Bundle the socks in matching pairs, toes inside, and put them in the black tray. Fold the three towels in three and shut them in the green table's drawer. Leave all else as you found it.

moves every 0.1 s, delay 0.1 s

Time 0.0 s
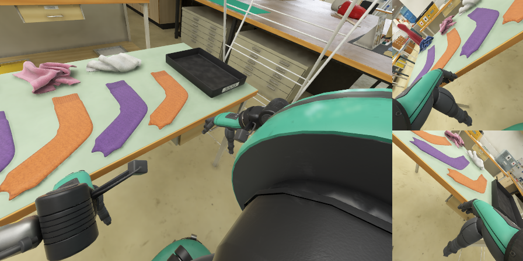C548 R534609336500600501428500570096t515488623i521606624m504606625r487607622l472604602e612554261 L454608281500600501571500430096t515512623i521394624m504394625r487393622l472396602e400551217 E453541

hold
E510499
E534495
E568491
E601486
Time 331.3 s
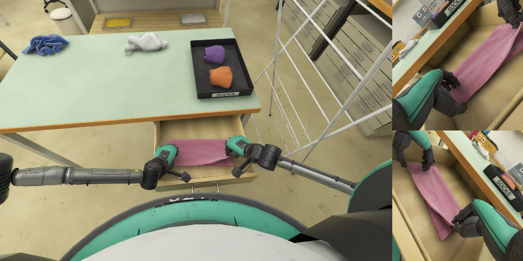C561 R536662311497600504447495585000t513539625i522552626m501551626r487547622l473549609e611578241 L477669306502600507481508402046t515484625i521423625m504422625r487422622l472420609e400576263 E494557

R496485502503503502500
R497487502502503501500
R497489501502502501500
hold
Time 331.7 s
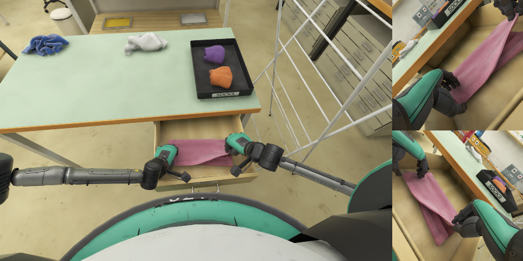C561 R534656312496600508451491587000t513539625i522552626m501552626r487547622l473549609e611578239 L477669306502600507481508402046t515484625i521423625m504422625r487422622l472420609e400576263 E494557

hold
R500500500500501500500
hold
hold
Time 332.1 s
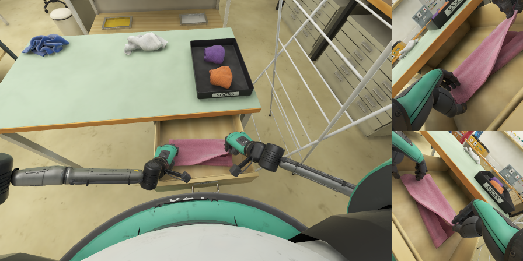C561 R534655312495599509452490587000t513539625i522552626m501552626r487547622l473549609e611578238 L477669306502600507481508402046t515484625i521423625m504422625r487422622l472420609e400576263 E494557

L504500500502500500500
L507501500503500500500
L509503500503500499500
L509504501504500499500e508505502
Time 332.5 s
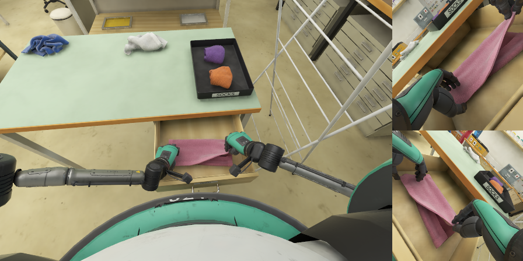C561 R534655312495599509452490587000t513539625i522552626m501552626r487547622l473549609e611578238 L479669306502599510481510402046t515484625i521423625m504422625r487422622l472420609e402578263 E494557

L507506501504500499500
L506506502504500499500
L503507502503500499500
L502506504503500500500
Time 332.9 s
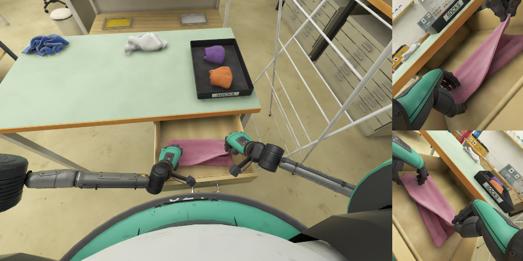C561 R534655312495599509452490587000t513539625i522552626m501551626r487547622l473549609e611578238 L482672307503599515481516403046t515484625i521423625m504422625r487422622l472420609e405580263 E494557

L500504506502500500500
L500502509
L499501511
L499500510t500498500
